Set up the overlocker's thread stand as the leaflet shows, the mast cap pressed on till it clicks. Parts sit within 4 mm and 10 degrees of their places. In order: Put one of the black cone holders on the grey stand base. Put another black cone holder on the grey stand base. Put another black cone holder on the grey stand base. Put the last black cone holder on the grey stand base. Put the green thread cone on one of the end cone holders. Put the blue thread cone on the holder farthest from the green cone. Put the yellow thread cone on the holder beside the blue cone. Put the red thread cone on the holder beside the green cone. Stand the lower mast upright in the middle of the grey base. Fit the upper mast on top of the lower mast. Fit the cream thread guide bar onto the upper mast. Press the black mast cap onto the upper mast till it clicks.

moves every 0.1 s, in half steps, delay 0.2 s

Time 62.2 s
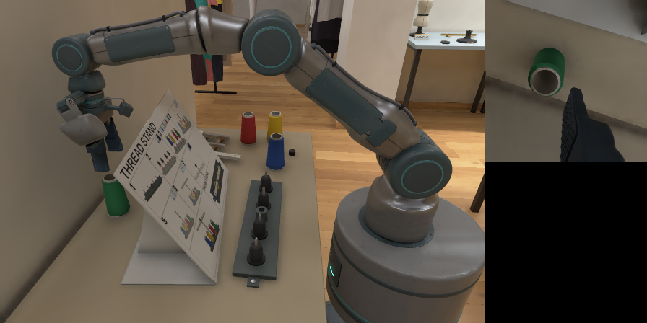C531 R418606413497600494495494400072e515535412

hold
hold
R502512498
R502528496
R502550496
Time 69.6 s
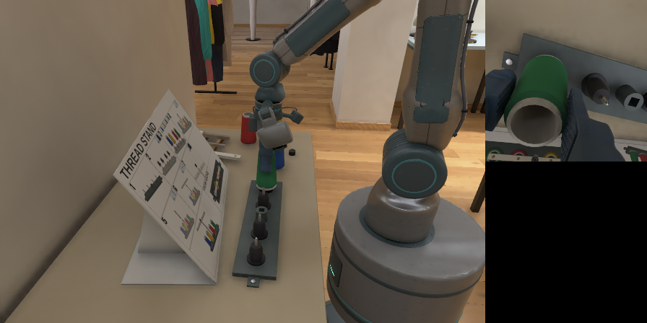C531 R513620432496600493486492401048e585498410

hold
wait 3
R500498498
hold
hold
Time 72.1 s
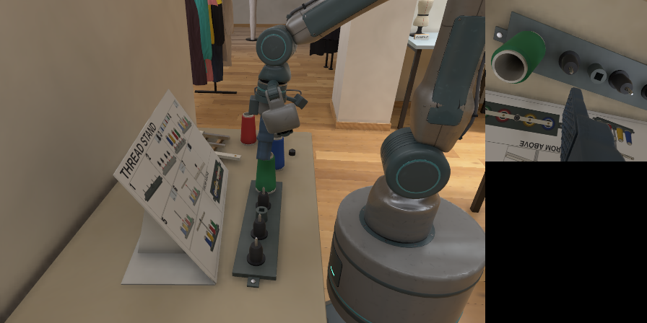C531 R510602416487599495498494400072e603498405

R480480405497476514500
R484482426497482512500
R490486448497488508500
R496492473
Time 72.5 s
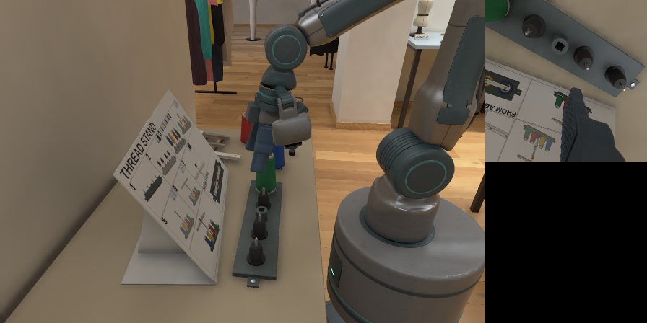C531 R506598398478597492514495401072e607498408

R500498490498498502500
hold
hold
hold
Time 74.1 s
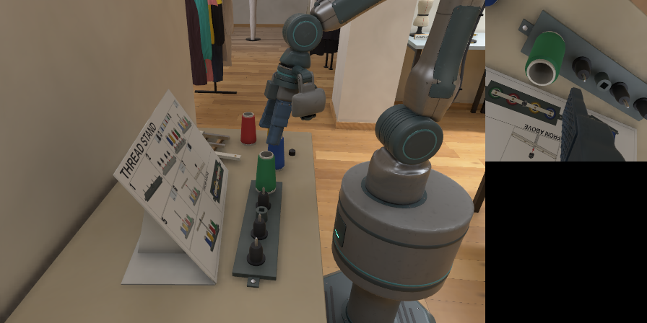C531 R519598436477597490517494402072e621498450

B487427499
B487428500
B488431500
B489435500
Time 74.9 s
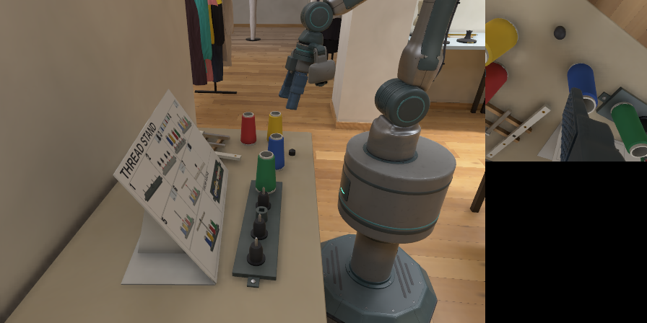C531 R537598490477597490517494402072e638498503

B494469499
B496478500
B498488500
hold
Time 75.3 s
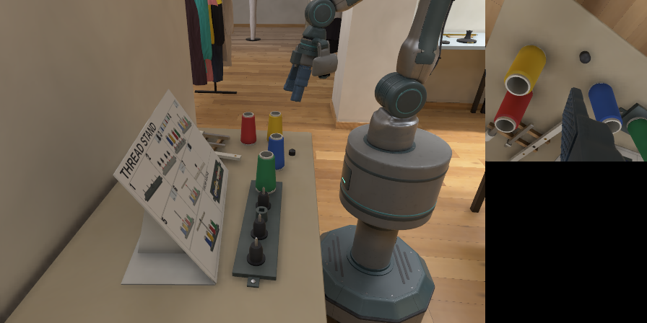C531 R541598503477597490517494402072e643498516

R501498496
hold
hold
hold
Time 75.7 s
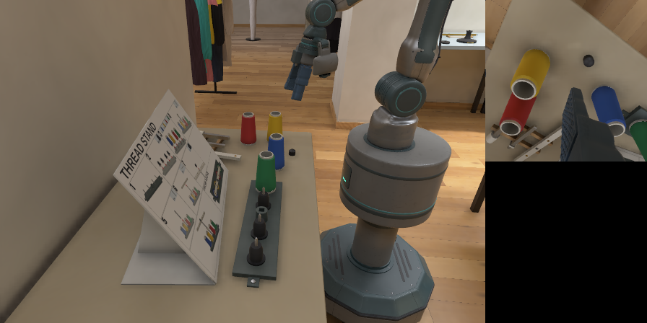C531 R541598504477597490517494402072e643498517

R498502487500494502500
R493508470499488506500
R486514446496480509500
R483518429495474511500
R478522416494468515500
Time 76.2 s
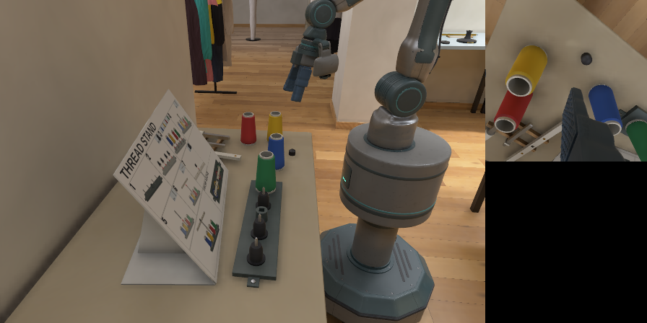C531 R540599500475596489522494403072e641498517

R478526411493466515500
R478526410490468515500
R478524413490472513500
R484516431492478511500
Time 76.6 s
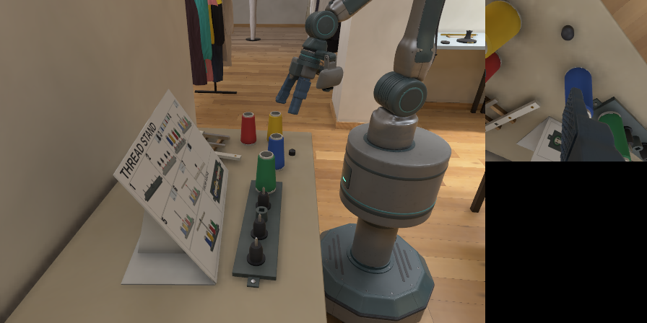C531 R535604483470593479543494410072e633498517

R489510452495484509500
R496502476
hold
hold
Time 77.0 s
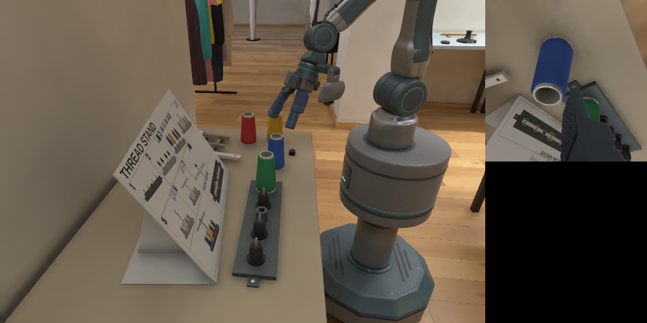C531 R532608470467590471556494417072e628497515

R502498501
hold
hold
hold
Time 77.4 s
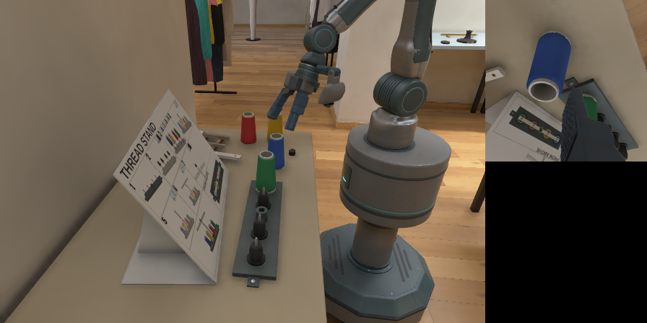C531 R532608469467590471556494418072e627497515

R503498502
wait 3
R496510495499498502500
R491524489
R484544484
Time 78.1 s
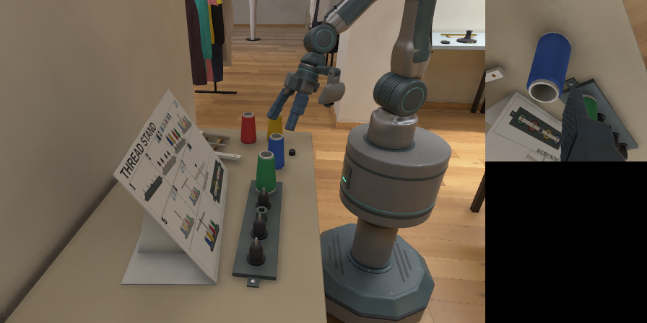C531 R531609469467589470557494418072e627498515

R479554481
R480554484
R485544487
R490530493
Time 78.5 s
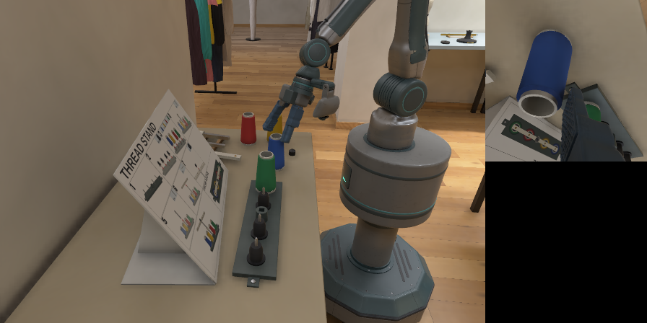C531 R527619466467590470557494418072e615499510

R493520495
R497510498
hold
hold
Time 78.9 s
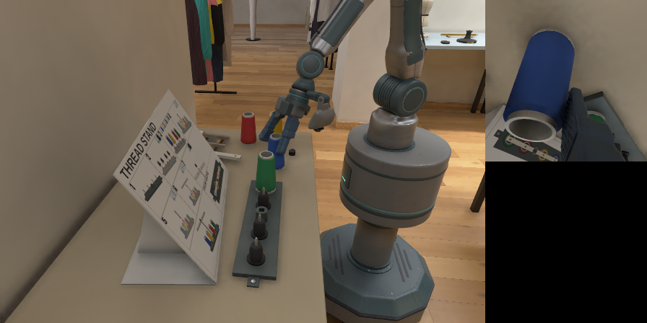C531 R525625464467589470557494418072e609500508

R502496501498500499460
R502496501498500499460
R501496503500500500460
R502496501500500500460
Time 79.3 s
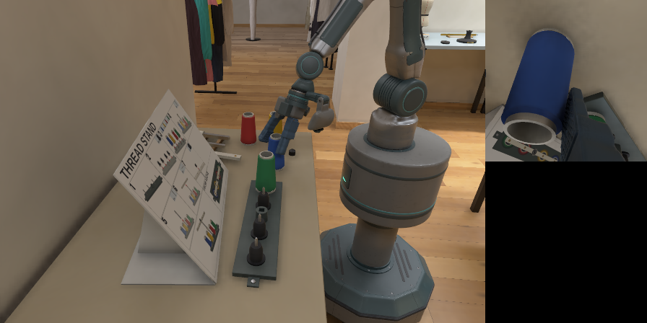C531 R525625464467589469557493418058e609500508

R502498501500500500490
R502498501500500500490
R502498501500500500490
hold
hold
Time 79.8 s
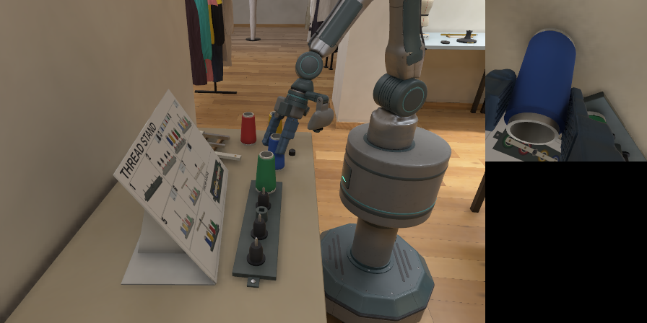C531 R525625464467590470557493418048e609500508

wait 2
R502478501
R501458498
R500430490
R497412476
R494402459501496503500
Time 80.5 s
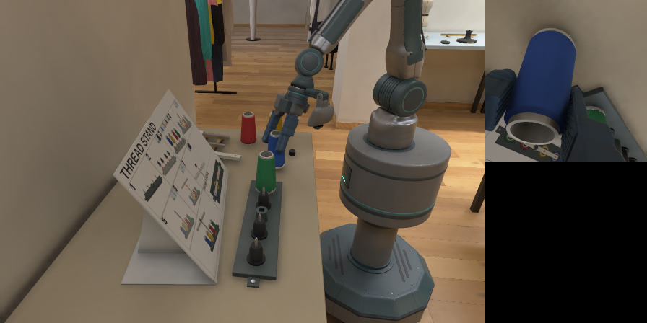C531 R525619464468590470557493418048e614499510

R490406447499494502500
R487414435500492500500
R485422425500492500500
R486436415500490500500
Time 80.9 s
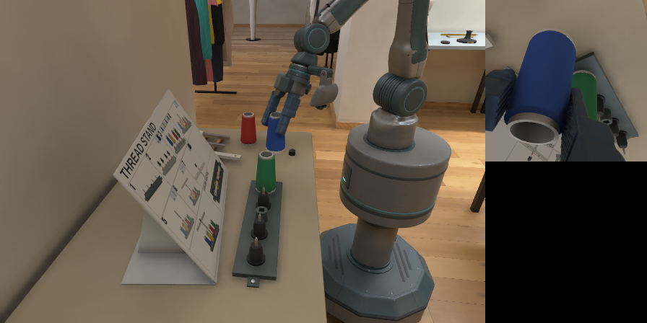C531 R523600455468589469559493419048e619498511

R486450406499490502500
R482470400497490500500
R482488395497490500500
R481504395497490500500
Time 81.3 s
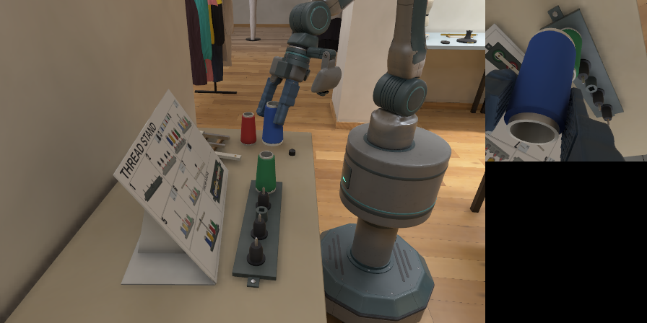C531 R520589437470590468564494423048e613499505

R483512395499490502500
R483518396499492501500
R484522397499492501500
R482524397499494501500
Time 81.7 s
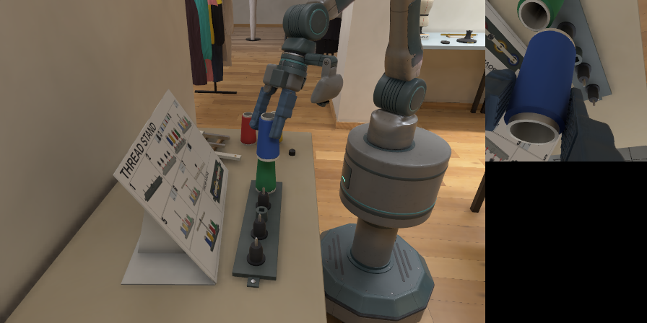C531 R516590415472590466569494428048e602504493

R482524398499494501500
R483524398499494501500
R482522398
R483520401496496501500
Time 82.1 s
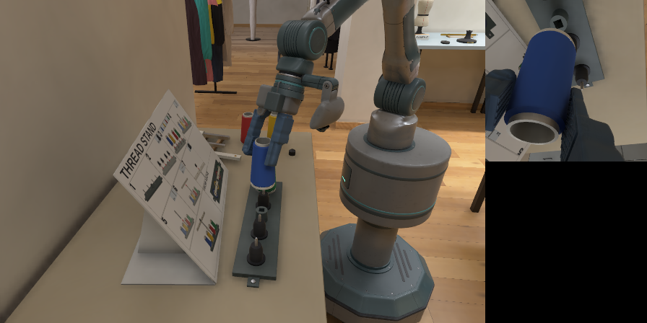C531 R512596393474590465572494431048e593512479

R484520408497496500500
R488514429499496501500
R492510453
R497502479
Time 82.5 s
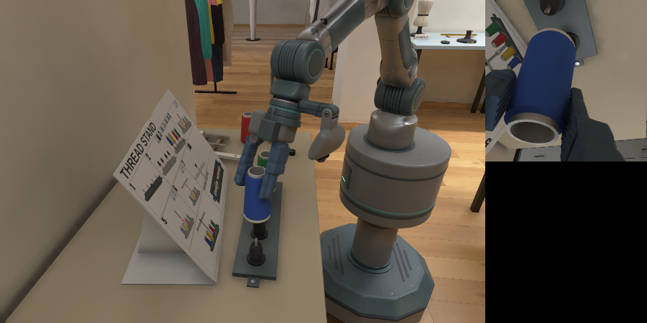C531 R508601371475590464574494433048e585523465

hold
hold
R503496503
hold
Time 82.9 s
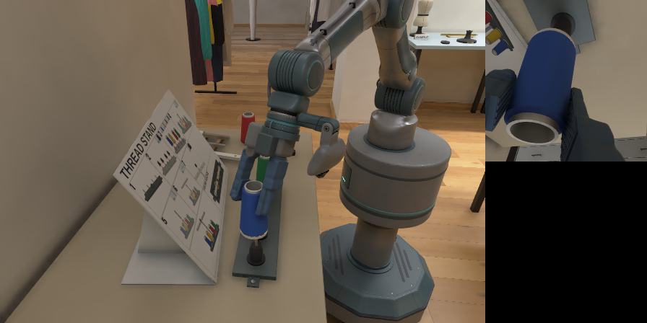C531 R508602368475589463574494433048e585525464

hold
hold
R503494503
hold
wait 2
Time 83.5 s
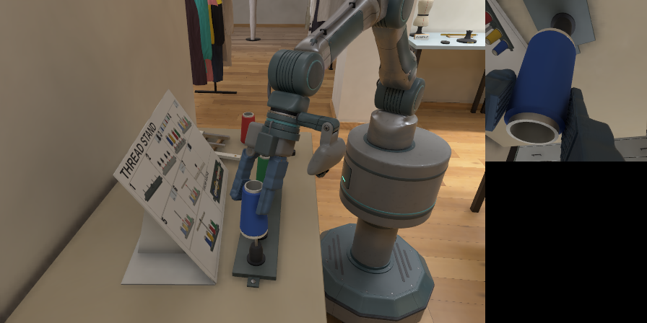C531 R508602369475589463574494433048e585524464

R507508496
R509522492499500499500
R507538493
R504544499
R503542503
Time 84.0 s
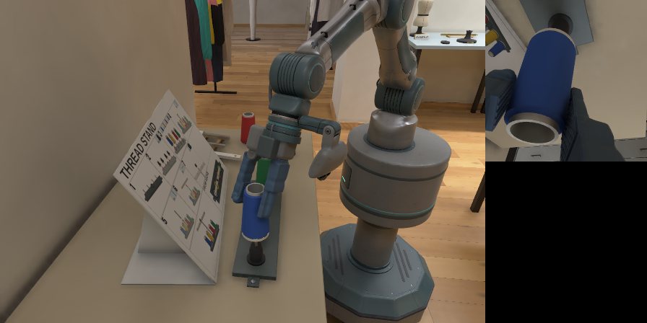C531 R509605367475589463574493433048e584526462

R503536503
R501534501
R501536501
R501530501
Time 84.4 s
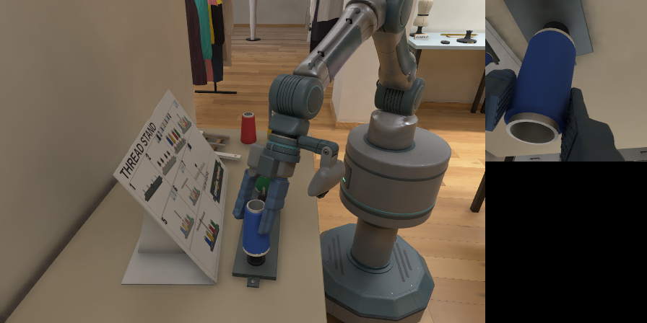C531 R509614367475589463574493434048e583528461

R503520503
R503508503
hold
hold
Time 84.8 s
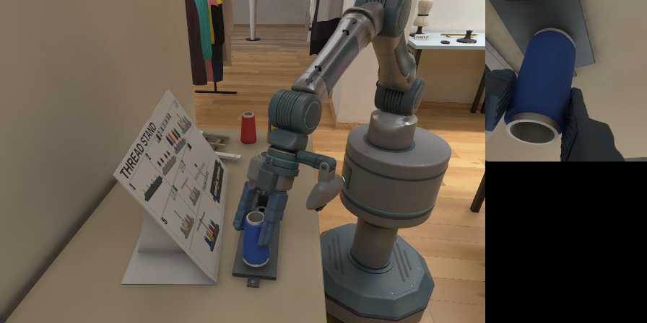C531 R509620367475589463574493433048e582529460

R501498501500500500510
R501498501500500500507
hold
hold
hold
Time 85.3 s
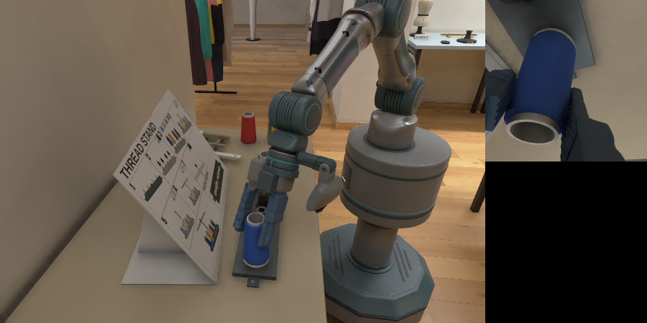C531 R509621367475589463574493433054e582529460

hold
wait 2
R510478508
R518456514
R526430525
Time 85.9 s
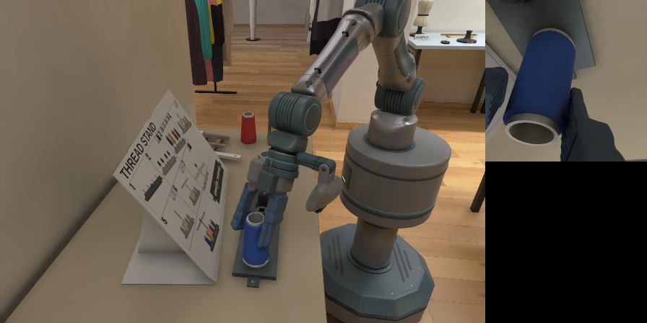C531 R509620367475590463574493433055e582529460

R528418537
R527424562500502500500
R527440586501506499517
R525464605503510497500
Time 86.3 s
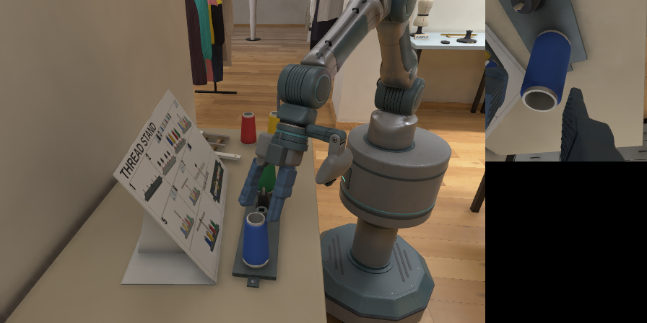C531 R514605375475589463574493433055e589519469

R523482613503510497500
R520496618503512497500
R517500619501514499500
R519504620501514499500
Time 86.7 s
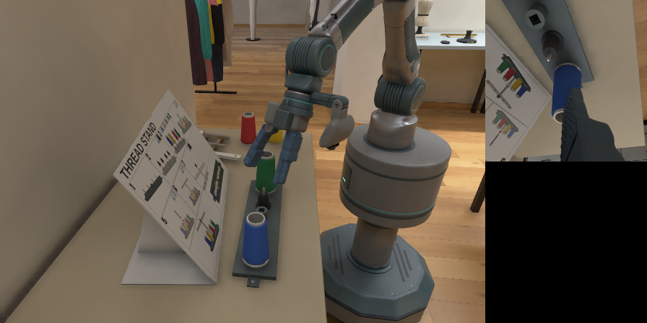C531 R518601397474590465569492428072e597508483

R519506619503514497500
R517506618503516497500
R517504618504518498500
R518504617504518498500
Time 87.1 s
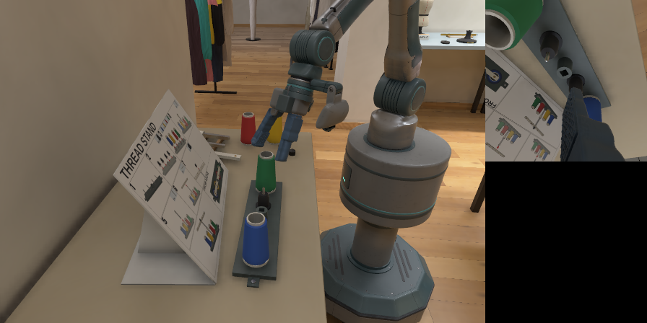C531 R521602422471590468561492421072e606502496

R518504619504518498500
R516506619502520497500
R517504619501522498500
R516504620503524499500
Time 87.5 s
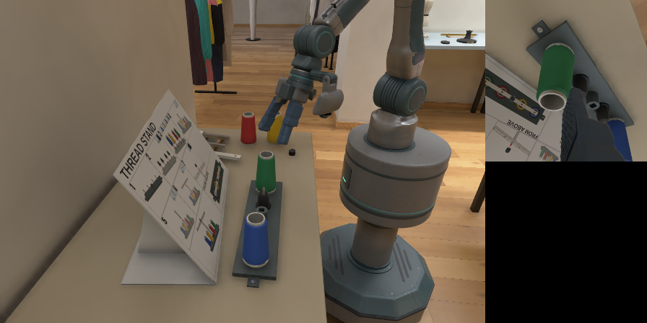C531 R524604446469591473550492414072e615499507

R516504619503526499500
R514506620504526497500
R515506619503528497500
R516506619503530497500
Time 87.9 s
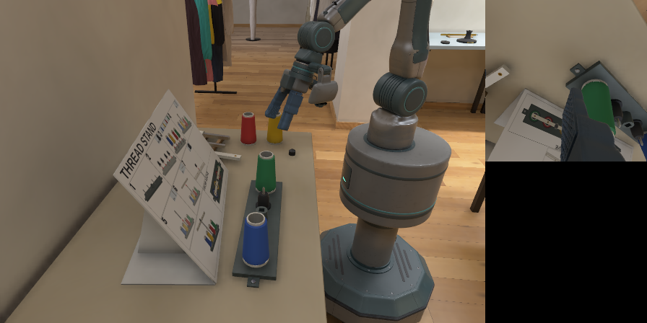C531 R527605470466592479534492406072e625498514

R517506619503532499500
R515506617502532499500
R515506611502530498500
R512504589502524498500
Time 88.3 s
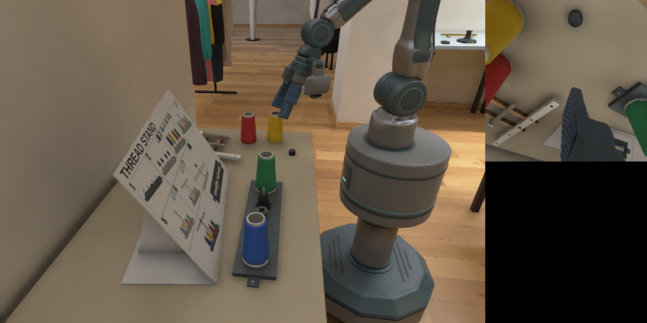C531 R530607494464592487514491401072e633498517

R509502561502518498500
R504500532
hold
R502498502502502500500
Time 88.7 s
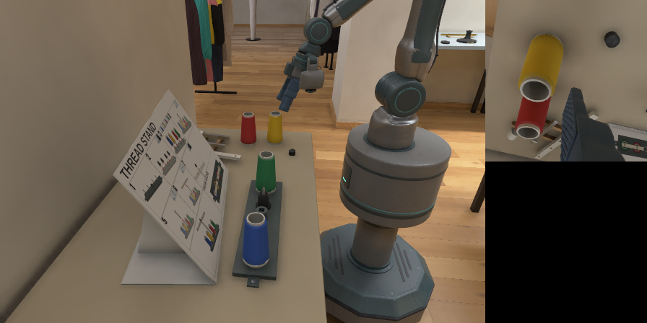C531 R532608508463593492501491400072e636498516

hold
hold
R500498500
hold
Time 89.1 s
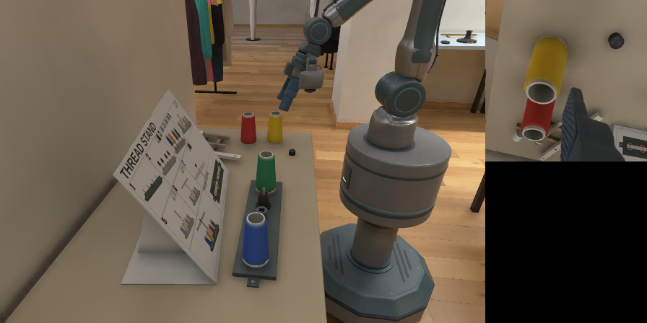C531 R532608508463593493500492400072e636498516

R496504500
R490516500
R482534500502500498500
R478552498
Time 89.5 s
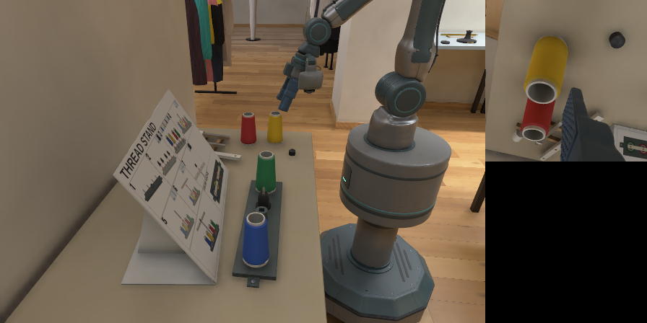C531 R531609508463593493500492400072e634498516

R478558498
R482552500
R488538500
R492526500
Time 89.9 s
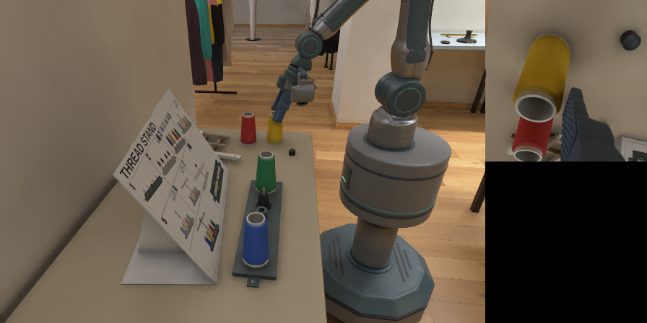C531 R526621508464593494500493400072e620498516

R496516502
R498506502
hold
hold
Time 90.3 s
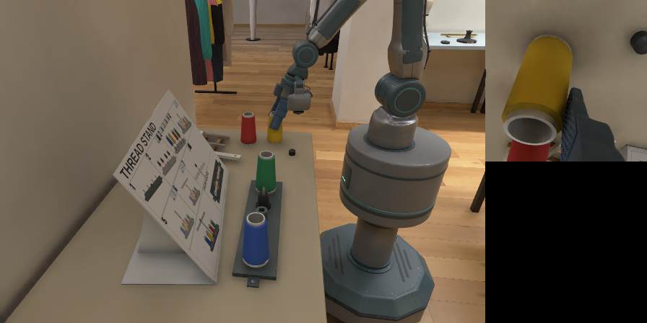C531 R524625508464593494500493400072e615498515

R502496500500498500460
R502496500500498500460
R502498500500500500460
R502498500500500500460
R502498500500500500490
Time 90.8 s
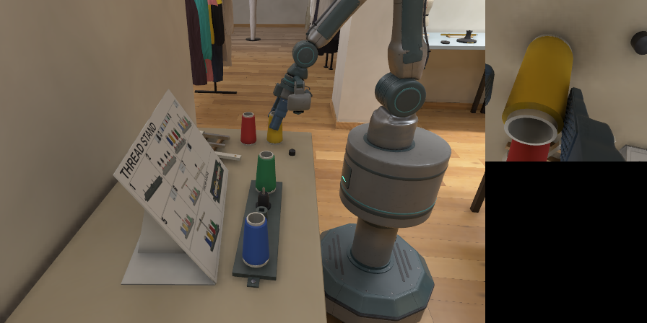C531 R524625508464593493501493400048e615498515

R502498500500500502490
R502498500500500502490
R500498500500500500500
hold
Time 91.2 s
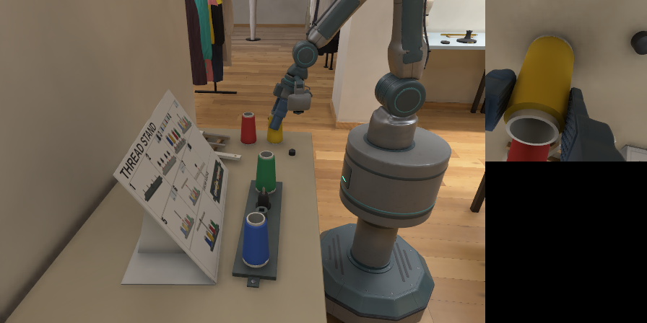C531 R524625508464593494501493400048e616498515

hold
hold
hold
hold
hold
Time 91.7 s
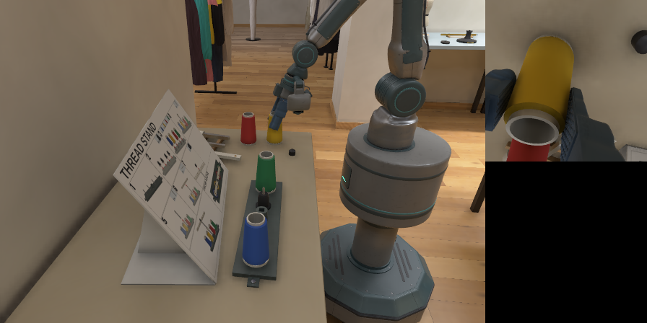C531 R524625508464593494501493400048e615498515

hold
R502498498
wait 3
R502480500
R500458496
R498432476500494500500
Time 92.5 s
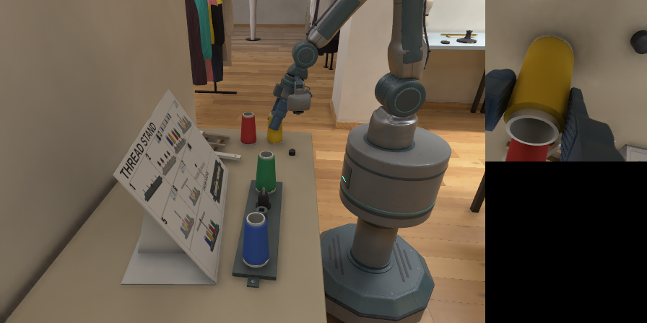C531 R524624508464593494501493400048e616498515

R494420450500486500500
R490424426500480500500
R487436409500476500500
R487448398498474500500
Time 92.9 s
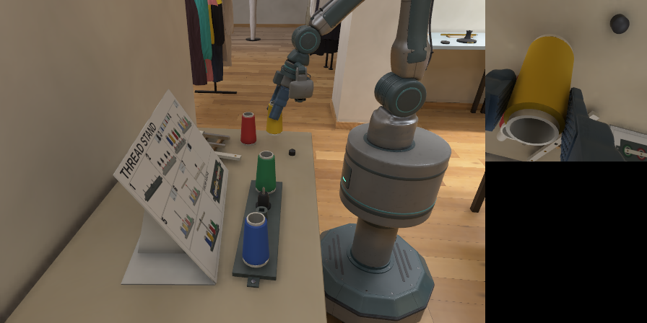C531 R523610499465593491508494401048e625498515

R488454394498474502500
R489460392498474502500
R488462391498474500500
R486462391498474499500
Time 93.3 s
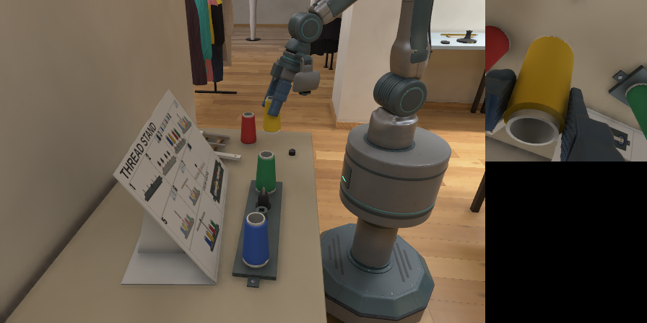C531 R520600478466593485526494404048e623498514

R485464390498476499500
R485466390497478501500
R485472390497480501500
R485476390497480501500
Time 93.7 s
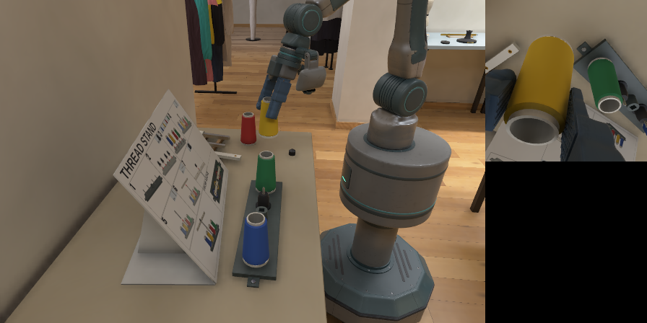C531 R517593455470593480541494409048e616499509

R486482390498480499500
R486492388498480499500
R487500388497482501500
R491510388497484501500
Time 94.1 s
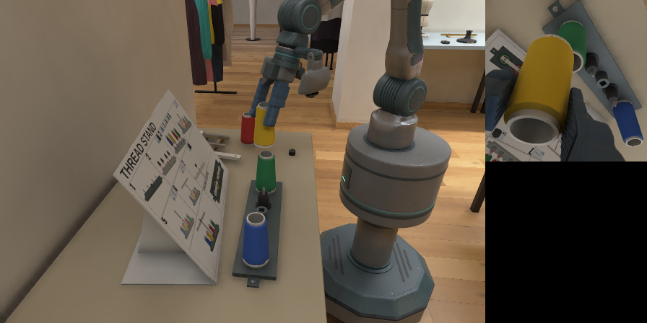C531 R514590432473593476554494416048e606502500

R492518391497484501500
R493528391499484502500
R493532394499486502500
R496536397497486500500
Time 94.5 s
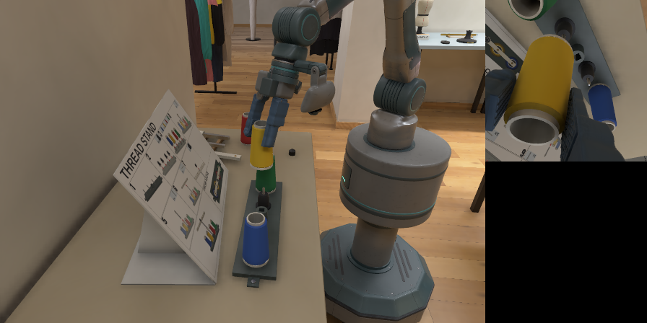C531 R512593409476593473563494422048e597507487

R497536405497488500500
R497530428497490500500
R498522452499494501500
R501508476
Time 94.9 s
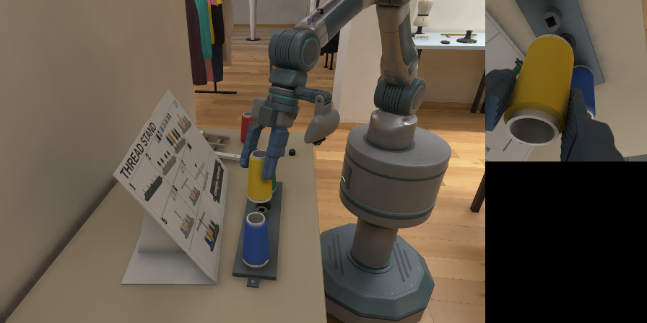C531 R511601390479593471569493428048e589516475

hold
R501496501
hold
hold
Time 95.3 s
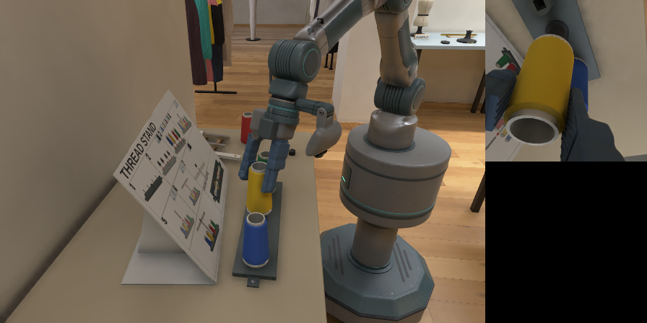C531 R511602386478593470570493429048e588517473

hold
hold
R501496504
hold
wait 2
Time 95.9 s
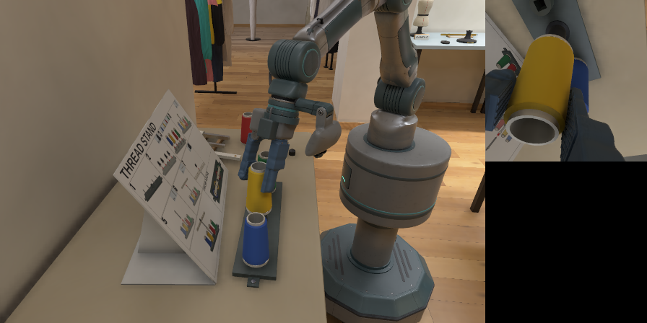C531 R511603387479593470570493429048e588517473

R506514500
R507532499
R506548500
R503548500
R503550503
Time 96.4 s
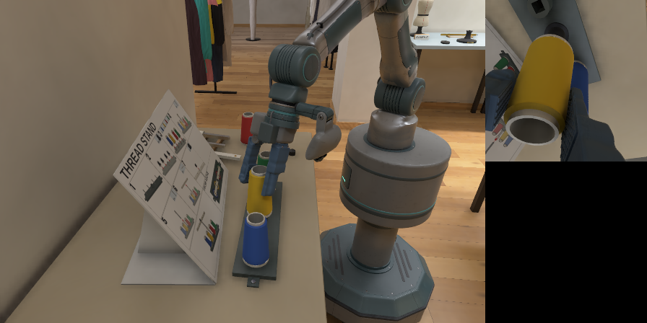C531 R511607386478593470570493429048e587518472

R503546503
R503536503
R501526501
R501512501
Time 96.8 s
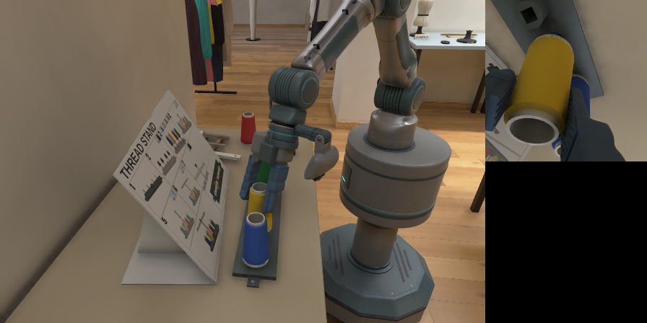C531 R511618386479593470570493429048e585520469

hold
hold
hold
R501498501500500500510
